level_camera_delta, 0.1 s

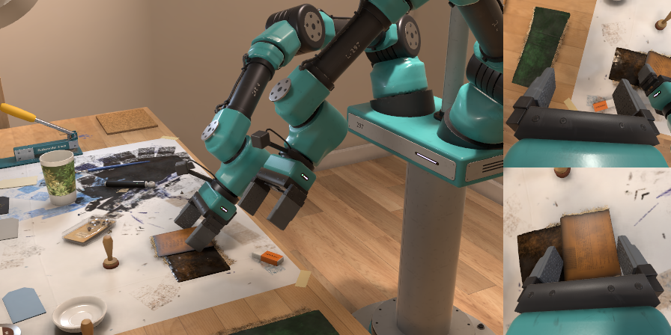R -146 621 1121, -67 70 -26, -33 3 94, 89. L 4 508 983, -57 68 -46, -50 16 85, 94. Camera 645, -1 39 92, 100 3 0

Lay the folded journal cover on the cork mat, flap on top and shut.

R500486501501500500494 L500500500
